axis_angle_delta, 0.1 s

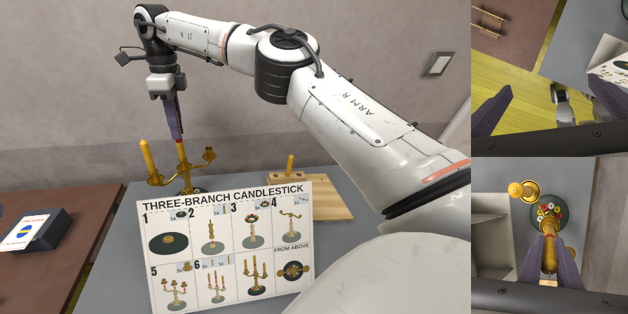R 626 -222 316, 0 -1 -100, 80 -61 0, 19. L 469 170 384, 0 0 -100, 0 -100 0, 128. Base. Head -38 37. Camera 138 -53 594, 63 -49 -60, -61 -79 0

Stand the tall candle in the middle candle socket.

right position: 0.1 0.0 -0.2; rotation: 0.88 0.47 0.12 0.3; gripper: 3.6
left position: 0.1 0.0 0.0
base: 0.0 0.0 0.0
head: 0.1 0.0
